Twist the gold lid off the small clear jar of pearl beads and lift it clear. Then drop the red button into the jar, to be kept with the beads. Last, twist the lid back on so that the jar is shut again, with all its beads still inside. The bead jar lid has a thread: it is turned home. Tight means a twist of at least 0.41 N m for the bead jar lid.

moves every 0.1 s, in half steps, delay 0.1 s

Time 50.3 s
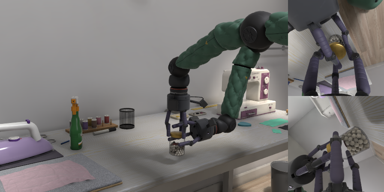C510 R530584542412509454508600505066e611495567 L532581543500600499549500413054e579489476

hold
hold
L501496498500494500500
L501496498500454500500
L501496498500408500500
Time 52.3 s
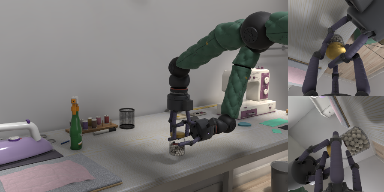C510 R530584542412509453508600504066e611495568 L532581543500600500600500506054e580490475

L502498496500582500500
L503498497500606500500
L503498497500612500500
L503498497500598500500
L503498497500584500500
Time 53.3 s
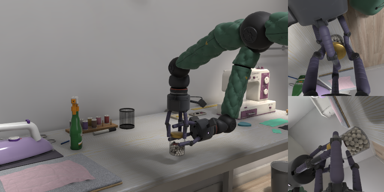C510 R530584542412509454508600505066e611495568 L532581543500600500564500423054e579489475

L502498496503536499500
L502498496503536499500
L502498496503534499500
L504496495502526501500
L504496495
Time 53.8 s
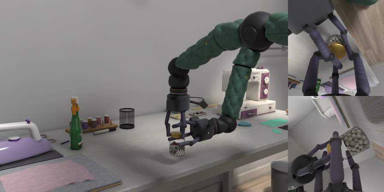C510 R530584542411509455508600505066e611495567 L532581543500600500544500410054e579490475

R501496498500500500500 L503496497500494500500
hold
hold
hold
R501496498
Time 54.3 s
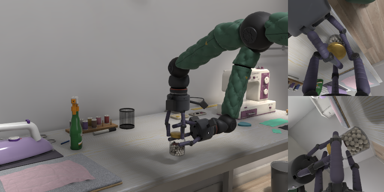C510 R530584542412509454508600505066e611495567 L532581543500600500542500409054e579490476

hold
hold
hold
hold
hold
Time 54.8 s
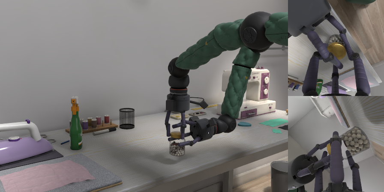C510 R530584542412509454508600505066e611495568 L532581543500600500542500409054e579490476

hold
hold
hold
hold
hold
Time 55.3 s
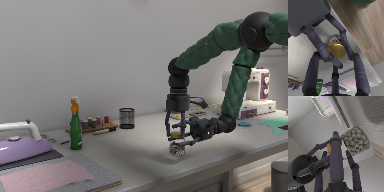C510 R530584542412509454508600505066e611495568 L532581543500600500542500409054e579490476

L502496496500496500516
hold
hold
hold
hold
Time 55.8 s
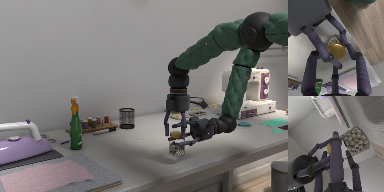C510 R530584542411509455508600505066e611495567 L532581543500600500543499410070e579490476

hold
L501484498502496501500
L503460499502490501500
L501426498502480501500
L503396497500470500500
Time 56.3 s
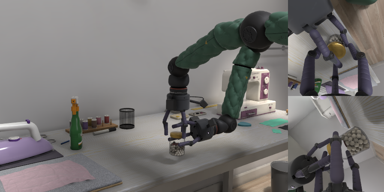C510 R530584542411509455508600505066e611495567 L532580543500600500545500411070e579488475

L498386486504464502503
L492394468509464504500
R504496511500504500500 L484416442518468508506
R509498535500514500500 L476438417528470510500
R513500563500526500500 L469452398534474513510
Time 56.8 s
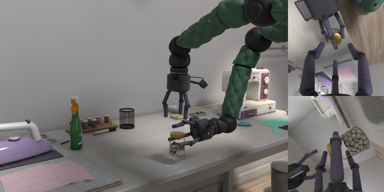C510 R530584543411509455508600505066e611495567 L531561540498600504563505422070e580472469

R520502588500536500500 L466460390535474514500
R522504602500542500500 L467464389535476516503
R524504612500546500500 L467466389535476516500
R523504614500548500500 L467466389536476516504
R524504616499548502500 L465466388536476516500
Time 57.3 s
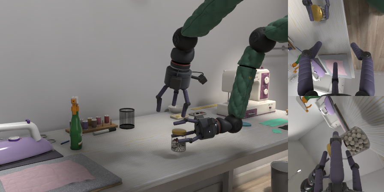C510 R533585559403509476509600503066e616495570 L524554520485596525574528438084e580452444

R523506609500546500500 L468468396535478516500
R522512598500542500500 L471472408529480513500
R518518578500532500500 L479478434520484509500
R514524557 L488486459
R511528538 L496490480505496502503
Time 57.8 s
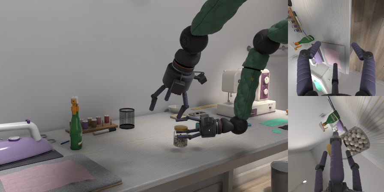C510 R537588579400509504509600500066e620498572 L518548501472586542578547458088e583444424

R508532526500504500500
R506528516500502500532
hold
hold
hold
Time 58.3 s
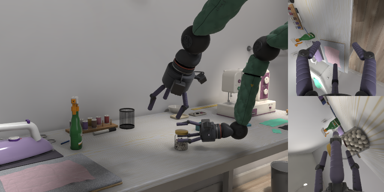C510 R538594585401509508509600499066e621504573 L517548499470585544578548460091e583443421

hold
hold
hold
hold
hold
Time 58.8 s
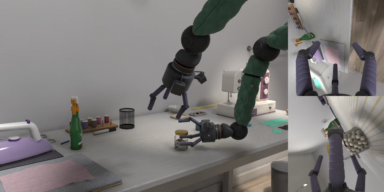C510 R538594585401509509509600499098e621504573 L517548499470585544578548460091e583443421

hold
hold
hold
L500498500
hold
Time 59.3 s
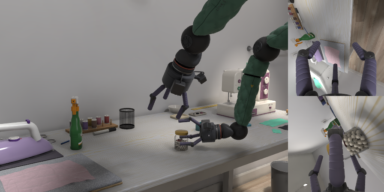C510 R538594585401509508509600499098e621504573 L517548499470585544578548460091e583443421

hold
hold
hold
R528490495
R556484492
R585474492501500498500
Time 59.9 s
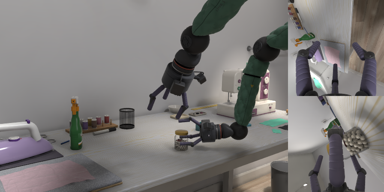C510 R539594585401509508509600499099e621504573 L517548499470585544578548460091e583443422

R600464492501498494500
R601450491500496480500
R596440491498494466500
R592430491498492455500
R588426489498490451500
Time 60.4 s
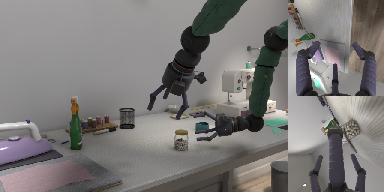C510 R556587584402517507517599499098e633491574 L517548500470585544578548460091e583443422

R582430489499490453500
R572438491498492460500
R549456494498494471500
R528474495
hold
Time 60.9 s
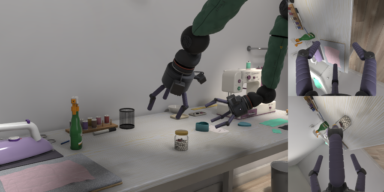C510 R571575583410544502544590500098e642464567 L517548499470585544578548460091e583443422

hold
hold
hold
hold
hold
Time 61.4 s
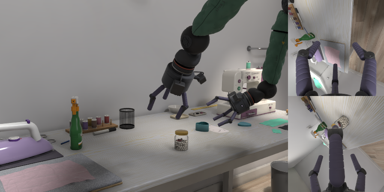C510 R573574582412547501547588500098e643461566 L517548499470585544578548460091e583443422

hold
hold
hold
hold
hold
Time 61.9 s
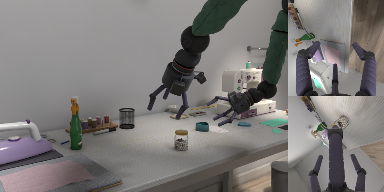C510 R573574582412547501547588500098e643461566 L517548499470585544578548460091e583443422

done
